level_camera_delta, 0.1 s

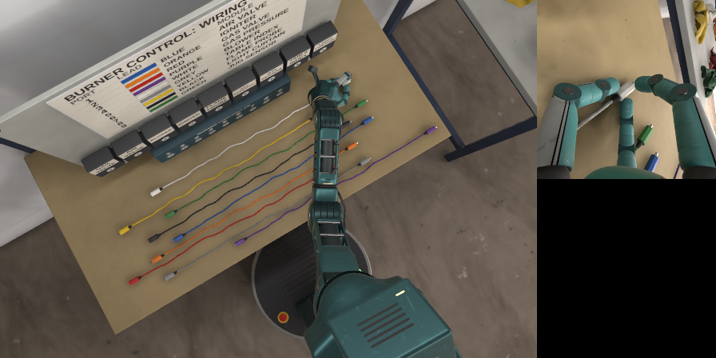R 237 1261 468, 58 56 60, 82 -41 -40, 22, tips 0 -19 151, 18 10 152, -17 10 151. Base. Camera 1281, 0 99 13, 100 0 0

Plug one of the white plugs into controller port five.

R501504500499500500501t500499501i498499500m500500501 B500500500
